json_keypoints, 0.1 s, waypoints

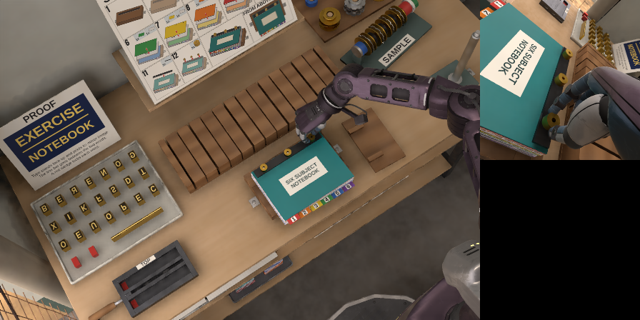R 562 -165 87, 0 2 -100, 30 95 2, 3, tips 6 28 104, 18 48 105, 6 38 58, -8 35 52, -18 34 47. Base. Camera 140 264 1413, 34 -18 -92, -64 -76 -9
{"arm": {"points": [562.3, -167.1, 207.1, 558.6, -176.0, 86.9, 565.5, -154.0, 87.3], "thumb": [6.5, 27.6, 103.9], "index": [18.2, 48.5, 105.3], "middle": [5.6, 37.9, 57.9], "ring": [-8.2, 34.7, 52.5], "little": [-18.3, 33.9, 47.0]}, "base": [0.0, 0.0, 0.000]}

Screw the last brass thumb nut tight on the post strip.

{"arm": {"points": [561.5, -167.5, 207.6, 558.2, -175.0, 87.5, 564.3, -155.9, 87.8], "thumb": [15.7, 38.6, 100.2], "index": [15.2, 36.5, 100.3], "middle": [5.6, 37.9, 57.0], "ring": [-8.2, 34.7, 52.6], "little": [-18.1, 34.0, 47.0]}, "base": [0.1, -0.2, 0.000]}
